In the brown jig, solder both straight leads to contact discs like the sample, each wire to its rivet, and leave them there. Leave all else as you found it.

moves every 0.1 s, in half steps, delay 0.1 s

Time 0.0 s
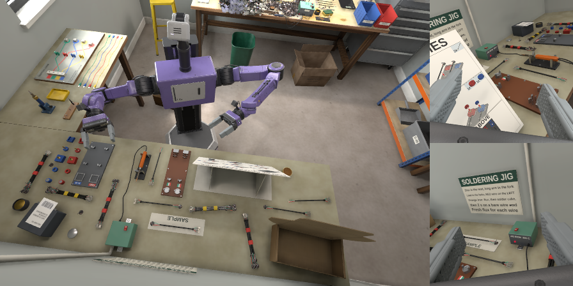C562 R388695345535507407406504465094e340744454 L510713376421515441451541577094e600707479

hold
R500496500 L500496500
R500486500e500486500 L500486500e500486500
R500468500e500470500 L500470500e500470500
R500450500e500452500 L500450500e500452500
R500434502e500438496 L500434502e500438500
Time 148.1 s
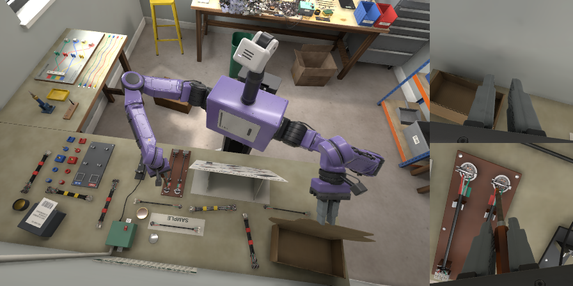C562 R448744327503600494408500461020e417670407 L591660265499560420400500501020e657676322

hold
hold
hold
hold
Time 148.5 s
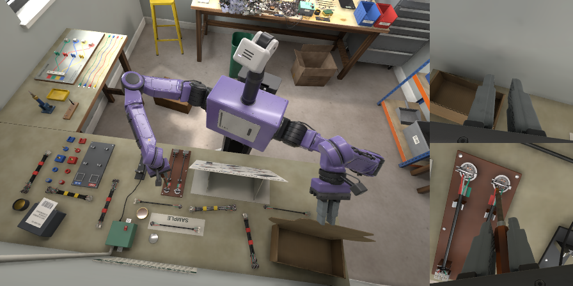C562 R448744327503600494408500461020e418670407 L591660265499560420400500501020e657676322

hold
hold
hold
hold
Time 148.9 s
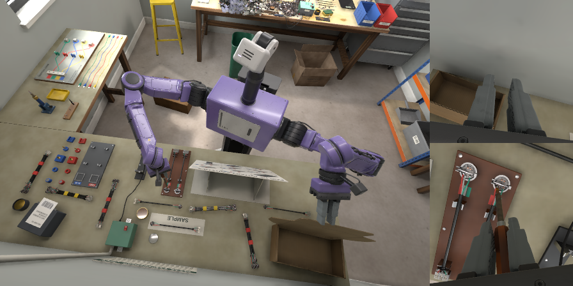C562 R448744327503600494408500461020e418670407 L591660265499560420400500501020e657676322

hold
hold
hold
hold
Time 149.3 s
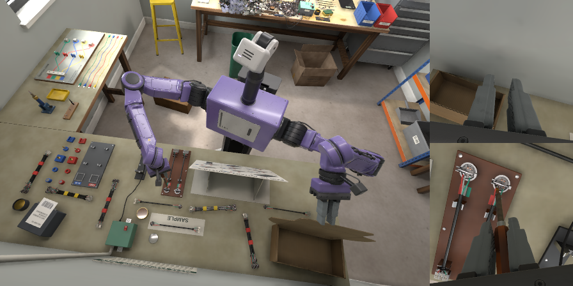C562 R448744327503600494408500461020e418670407 L591660265499560420400500501020e657676322

R500494500
R497482500
R490466493
R480452481
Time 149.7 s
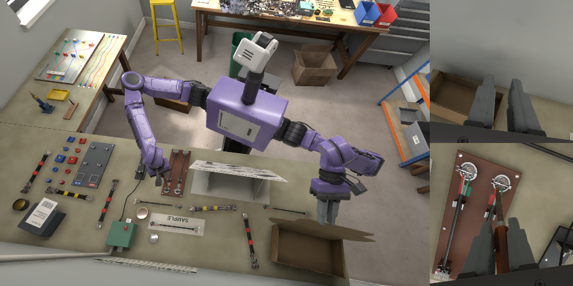C562 R447743327503600494408500461020e418670407 L590660264499560420400500501020e657676322

R461454457
R442462437
R426478419
R415492410
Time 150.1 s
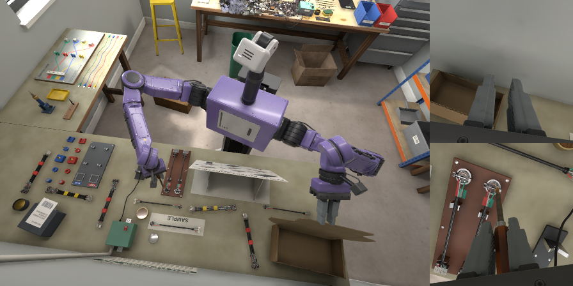C562 R442737321503600495408500461020e419667403 L591660265499560420400500501020e657676322

R412508410497500500500
R416522414494500500500
R420532422
R427538429493500498500
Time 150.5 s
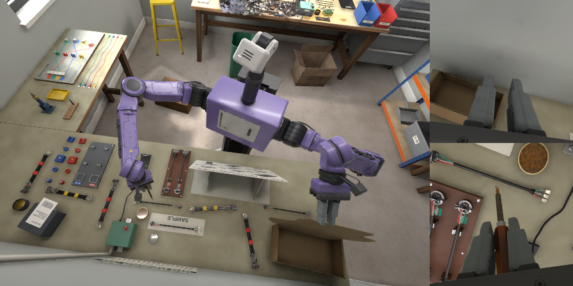C562 R429738308503600494408501461020e421668392 L591660264499560420400500501020e657676322

R442542442
R456542459494500500500
R473538473
R485532487
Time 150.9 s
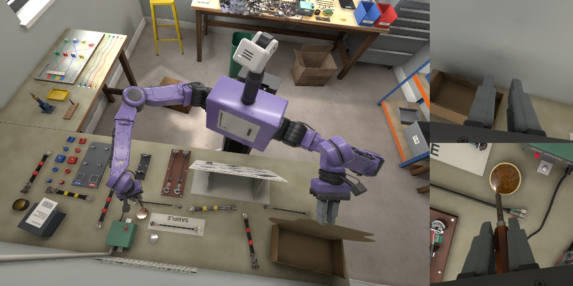C562 R420744299504600492408501460020e423672386 L590660264499560420400500501020e657676322

R492520494497500500500
hold
hold
hold
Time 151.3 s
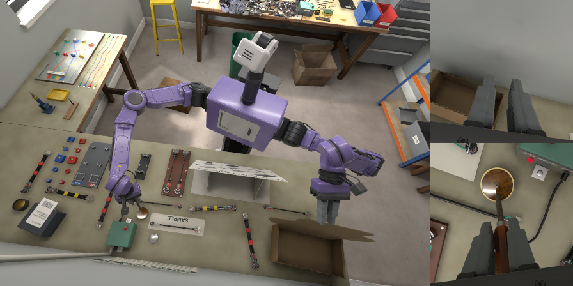C562 R419747298505599490408500460020e423674385 L591660264499560420400500501020e657676322

hold
R500502500
hold
hold
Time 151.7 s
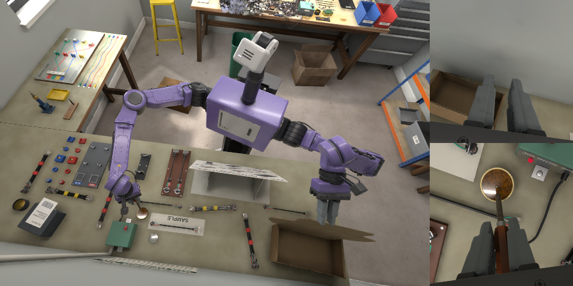C562 R419747298505599490408500460020e423674385 L591660265499560420400500501020e657676322

R502490496
R506480489500500500500
R518476470494500497500
R533480448487500495500
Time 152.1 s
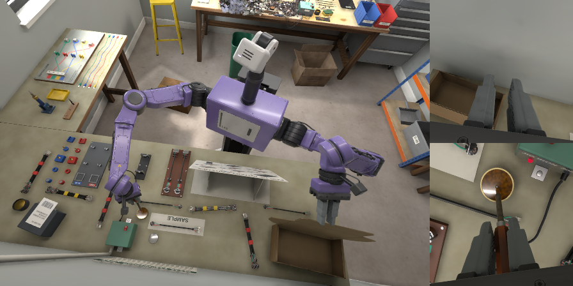C562 R419746297504599490408500461020e423673384 L590660264499560420400500501020e657676322

R548492426483500494500
R558506409479500492500
R562514402478500491500
R559520405478500491500
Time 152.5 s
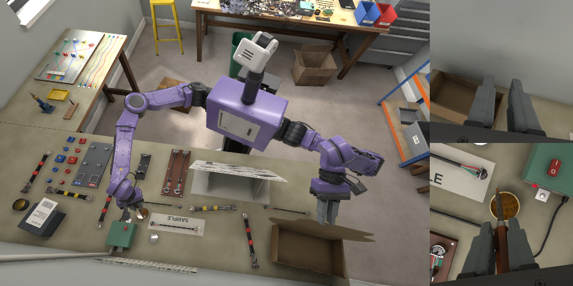C562 R426744287508598482408500460020e426675378 L591660265499560420400500501020e657676322

R549524420482500492500
R536528442486500494500
R521530464490500495500
R512528481
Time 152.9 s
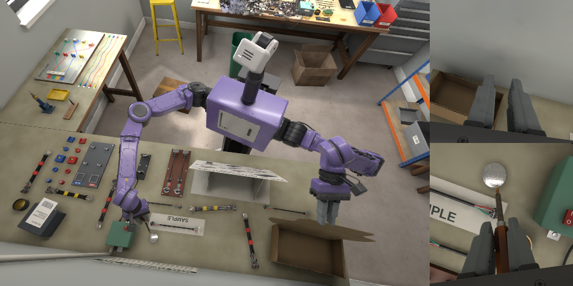C562 R433748275512596474408500460020e429680372 L591660264499560420400500501020e657676322

R506522492
R503512497
hold
hold
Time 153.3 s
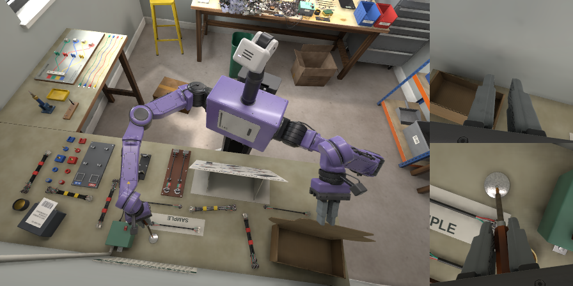C562 R434751273513595471408500460020e430682371 L591660265499560420400500501020e657676322

hold
hold
hold
hold
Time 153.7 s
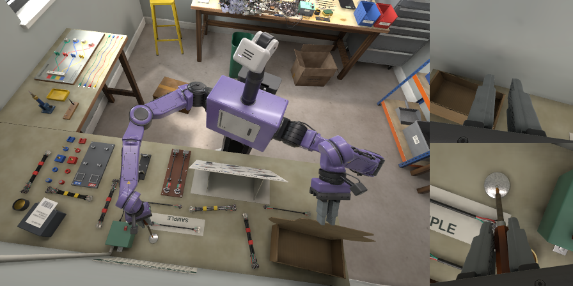C562 R434751273513595471408500460020e429682371 L591660265499560420400500501020e657676322

hold
hold
hold
hold
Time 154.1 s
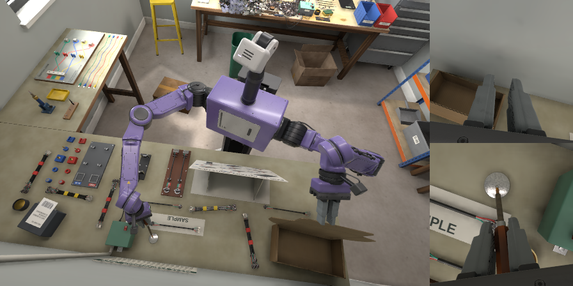C562 R434751273513595471408500460020e429682371 L591660265499560420400500501020e657676322

hold
R501488501
R503470506503500503500
R507452526507500505500
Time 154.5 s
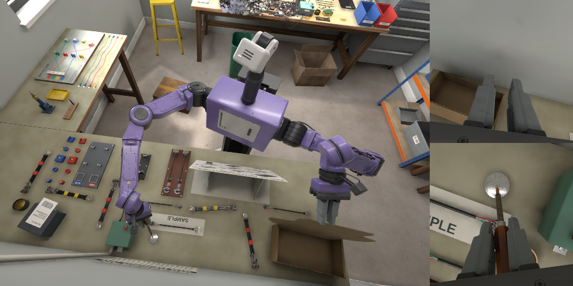C562 R434751273513595472408500460020e430681371 L591660264499560420400500501020e657676322

R513440550513500505500
R522438583521500508500
R528442607526500511500
R532448623531500513500
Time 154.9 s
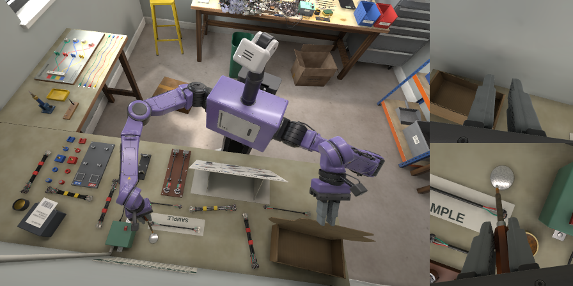C562 R436742281510597477408500460020e427673377 L591660264499560420400500501020e657676322

R533458633531500513500
R531470634525500510500
R531484634520500506500
R527498633
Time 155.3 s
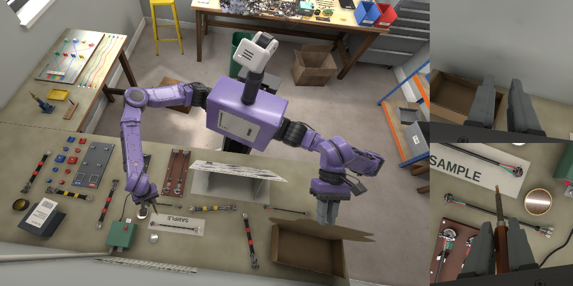C562 R441736299503599490408499460020e424666388 L591660264499561420400500501020e657676322

R526506631
R522512624
R519516615503500500500
R516522591
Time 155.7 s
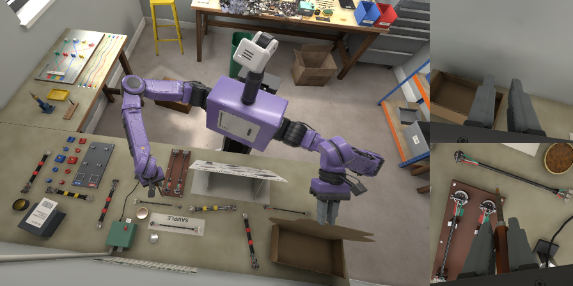C562 R445737318502600494408500461020e419666403 L590660264499561420400500501020e657676322

R511526566
R507530537
R504530516
R501522504
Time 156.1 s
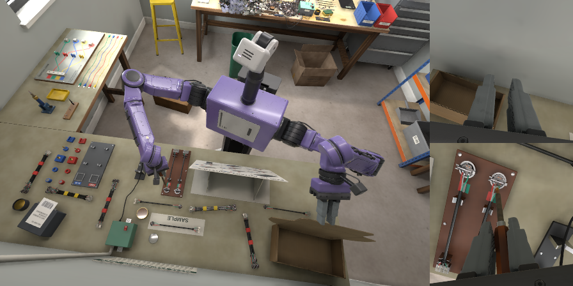C562 R446741328502600494408500461020e418669409 L591660265499560420400500501020e657676322

hold
hold
R501502501
hold
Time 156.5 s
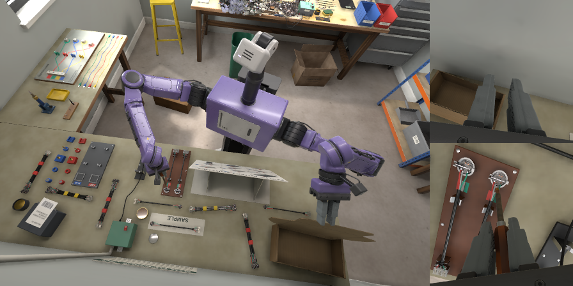C562 R446743329502600495408500461020e418669409 L591660264499560420400500501020e657676322

hold
R501502499
R503504497
R503508497
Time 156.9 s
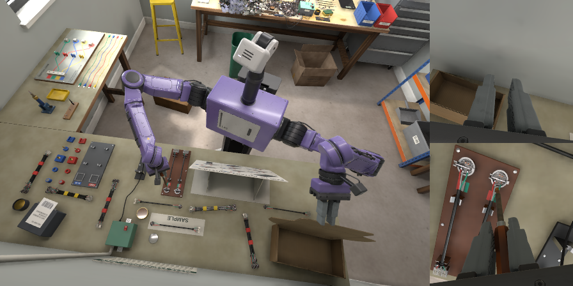C562 R446743329502600495408500461020e418669408 L591660264499560420400500501020e657676322

R503508497
hold
hold
hold
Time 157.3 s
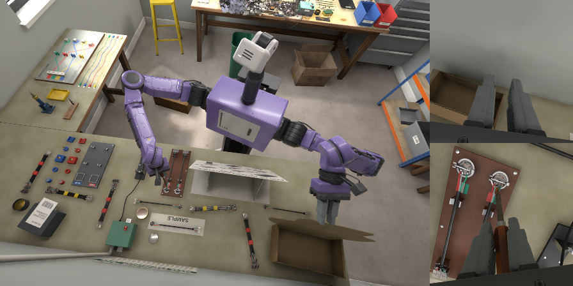C562 R447744328502600495408500461020e418669408 L590660265499560420400500501020e657676322

hold
hold
hold
hold
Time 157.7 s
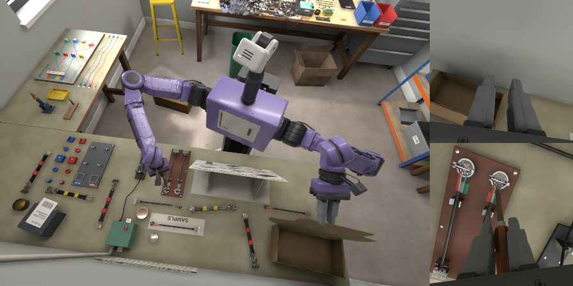C562 R447744328502600495408500461020e418669408 L590660265499560420400500501020e657676322

hold
hold
hold
hold
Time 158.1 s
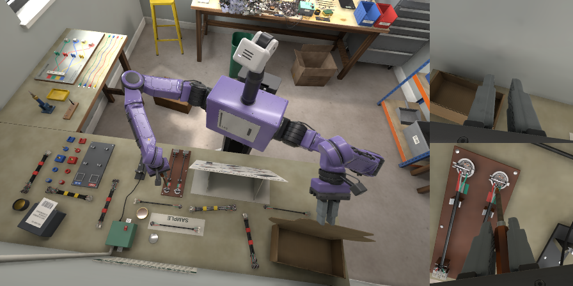C562 R447744328502600495408500461020e418669408 L590660265499560420400500501020e657676322

hold
hold
hold
hold
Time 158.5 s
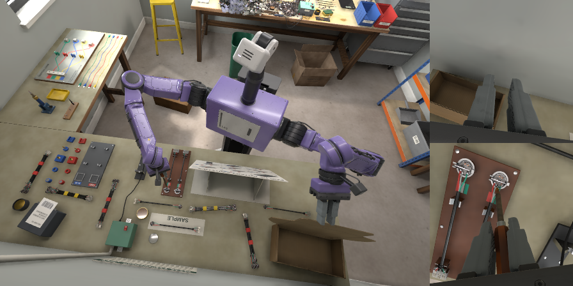C562 R447744328502600495408500461020e418669408 L590660265499560420400500501020e657676322

hold
hold
hold
hold
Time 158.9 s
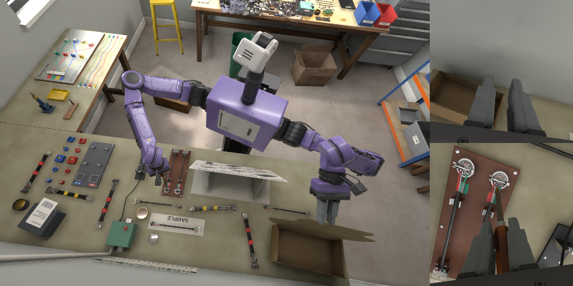C562 R447744328502600495408500461020e418669408 L590660265499560420400500501020e657676322

hold
hold
hold
R500490500
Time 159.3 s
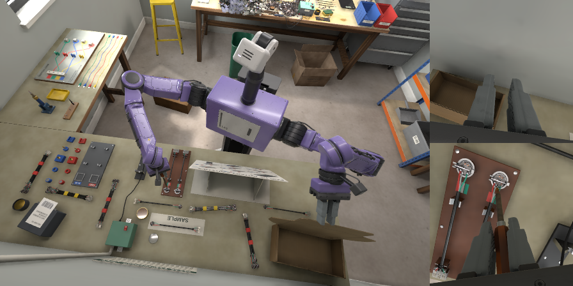C562 R447744328502600495408500461020e418669408 L590660265499560420400500501020e657676322

R499478499
R492462491
R481452479
R461454457
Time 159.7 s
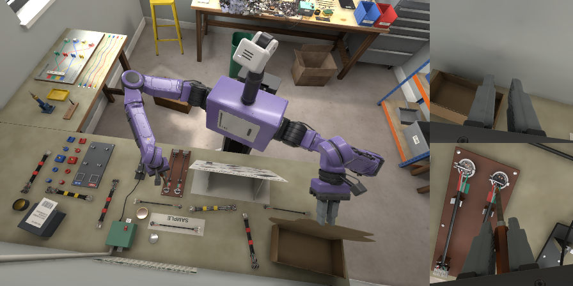C562 R446741328502600495408500461020e418668408 L591660264499560420400500501020e657676322

R443462435
R427478418
R419492406
R416508406497500500500
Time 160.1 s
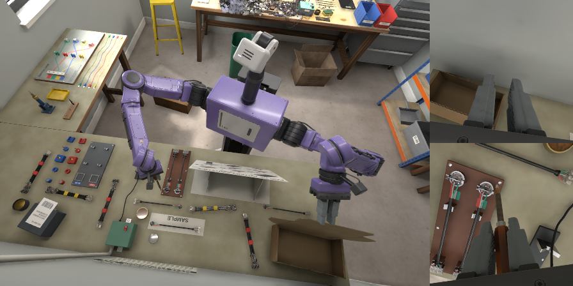C562 R438736319503600495408501461020e420666401 L591660265499560420400500501020e657676322

R417520410
R423532419494500500500
R428538428493500498500
R443542441
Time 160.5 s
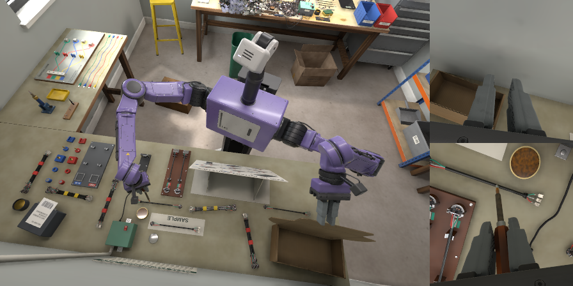C562 R426739305503600494408501460020e422668390 L591660264499560420400500501020e657676322

R455542457494500500500
R473538473
R484532485496500501500
hold
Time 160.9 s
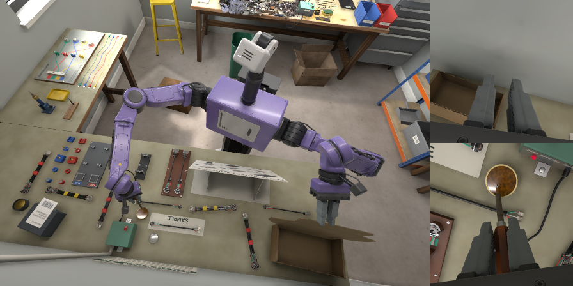C562 R419745299504600492408500460020e423672385 L590660264499560420400500501020e657676322

hold
hold
R500502500
hold
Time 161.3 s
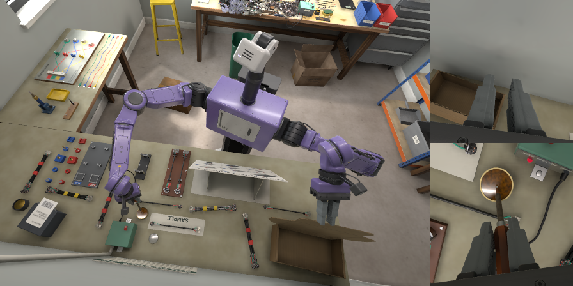C562 R419747298504599491408500461020e423673385 L591660264499560420400500501020e657676322

hold
hold
R503490497
R506480489499500499500
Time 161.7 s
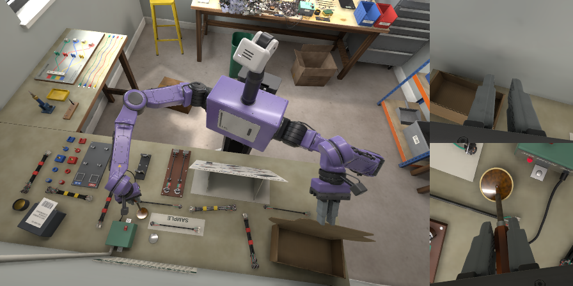C562 R419747298504599490408500461020e423673385 L591660265499560420400500501020e657676322

R520476468494500497500
R533480448489500494500
R548494426483500494500
R558506409479500492500
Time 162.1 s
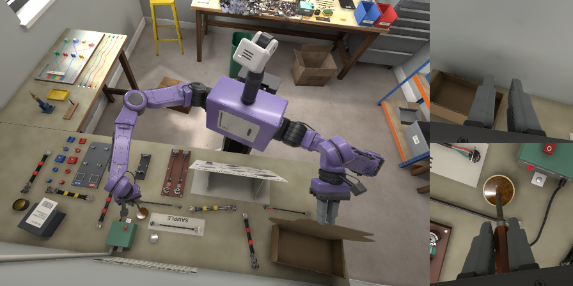C562 R422744294505599488408500461020e425673381 L591660265499560420400500501020e657676322

R561514404478500491500
R559520405478500491500
R549524423481500491500
R536528442485500495500
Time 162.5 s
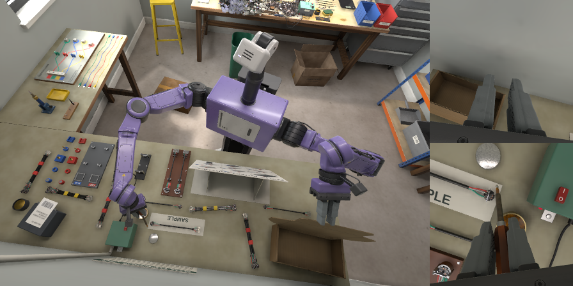C562 R430746280510597478408500460020e429677373 L591660264499560420400500501020e657676322

R523528463489500497500
R512528481
R506520492
hold
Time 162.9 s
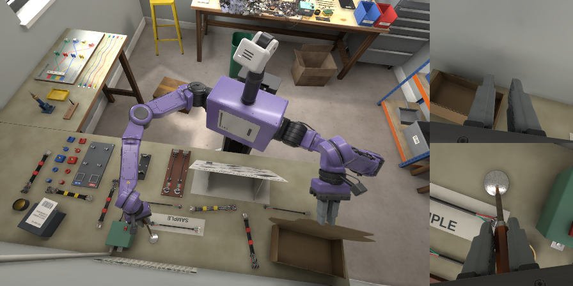C562 R434750274512595472408500460020e430681371 L591660264499560420400500501020e657676322

R501504499
hold
hold
hold
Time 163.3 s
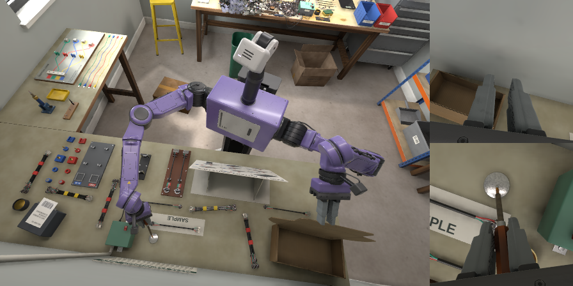C562 R434751273512595471408499461020e430681371 L591660265499560420400500501020e657676322

hold
hold
hold
hold
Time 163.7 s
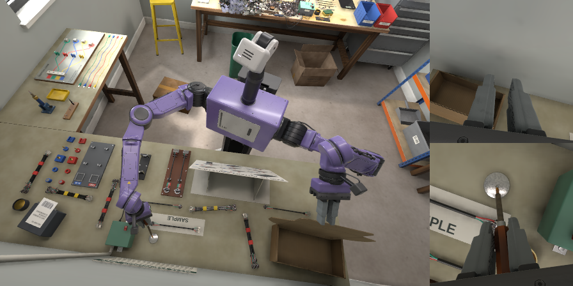C562 R434751273512595471408500461020e430681371 L591660265499560420400500501020e657676322

hold
hold
hold
R500484503
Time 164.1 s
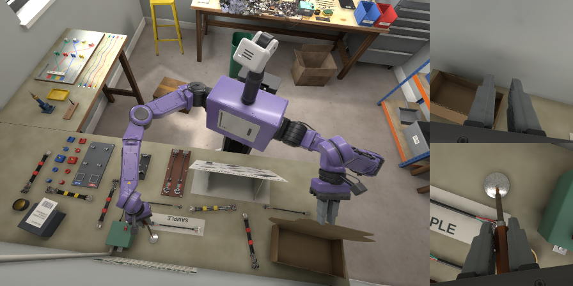C562 R434751273512595471408500461020e430681371 L591660265499560420400500501020e657676322

R502466511504500502500
R508446536511500503500
R516434567517500506500
R525434602525500510500
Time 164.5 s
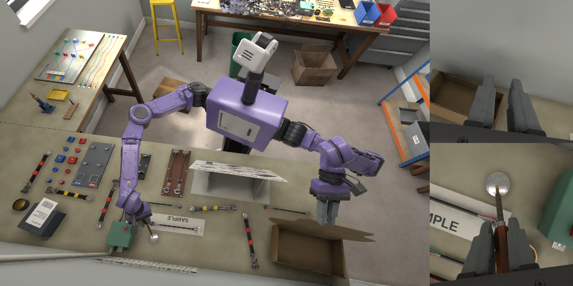C562 R435747275511596474408500461020e429677373 L590660264499561420400500501020e657676322

R530438627531500513500
R531450643532500514500
R530462649529500511500
R528480651521500508500
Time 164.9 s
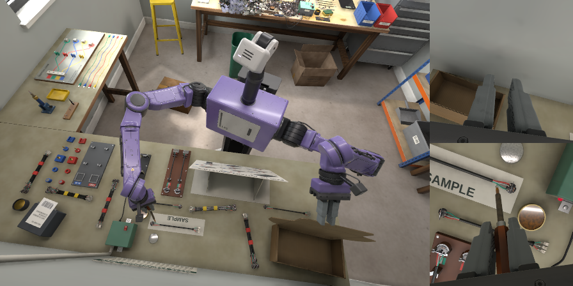C562 R439738293505599487408499461020e426667384 L591660264499560420400500501020e657676322

R526496650514500503500
R523508647508500503500
R521514638
R516520615
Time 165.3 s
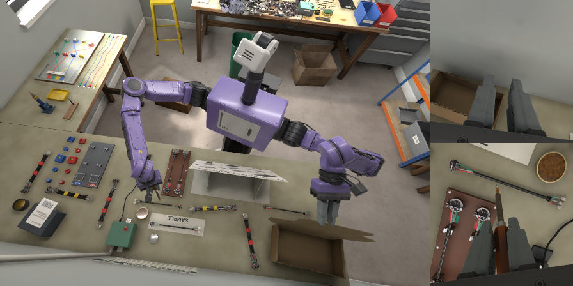C562 R442737315502600494408499461020e420665400 L591660264499561420400500501020e657676322

R513526585
R509532551
R506534524
R502526509501500499500
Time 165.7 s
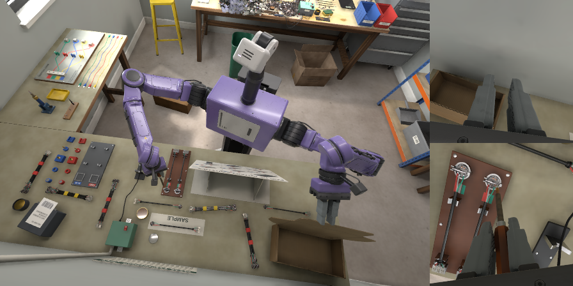C562 R444740328502600495408499461020e418668409 L591660265499560420400500501020e657676322

hold
hold
hold
hold
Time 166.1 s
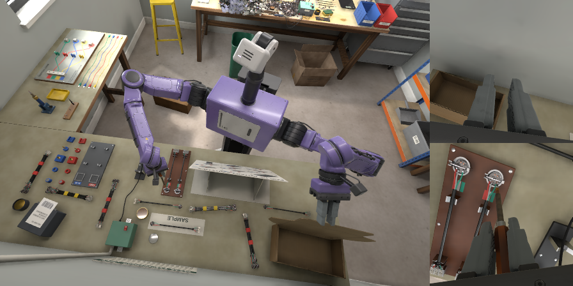C562 R445743328502600495408500461020e418669409 L591660264499560420400500501020e657676322

hold
R502502496
R502504493
R502506493
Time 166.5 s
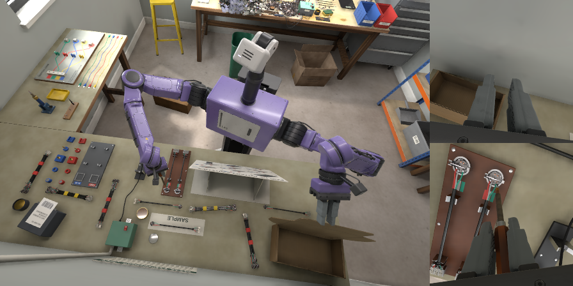C562 R445743328502600495408500461020e418669408 L591660264499560420400500501020e657676322

R502506496
hold
hold
hold
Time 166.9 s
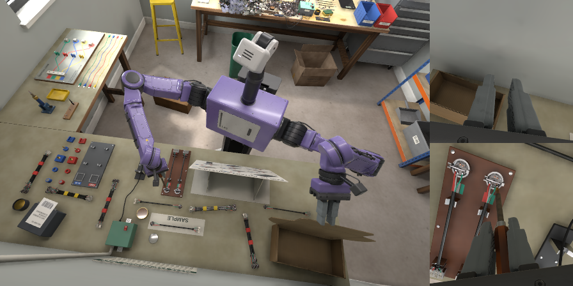C562 R445744328502600495408500461020e418669408 L590660264499560420400500501020e657676322

hold
hold
hold
hold
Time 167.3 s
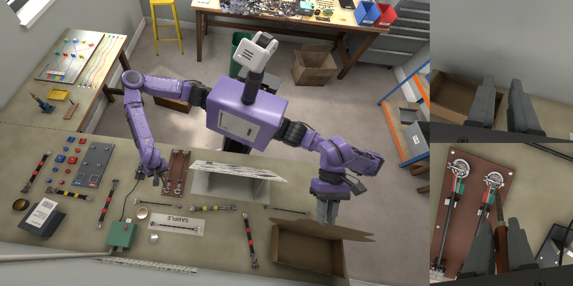C562 R445744328502600495408500461020e418669408 L591660264499560420400500501020e657676322

hold
hold
hold
hold
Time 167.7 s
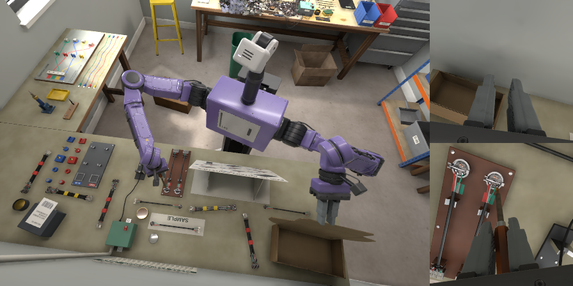C562 R445744328502600495408500461020e418669408 L591660264499560420400500501020e657676322

hold
hold
hold
hold
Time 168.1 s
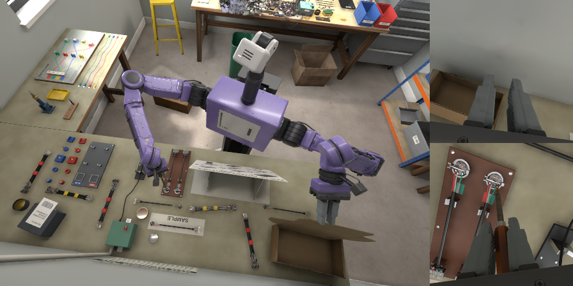C562 R445744328502600495408500461020e418669408 L591660264499560420400500501020e657676322

hold
hold
hold
hold
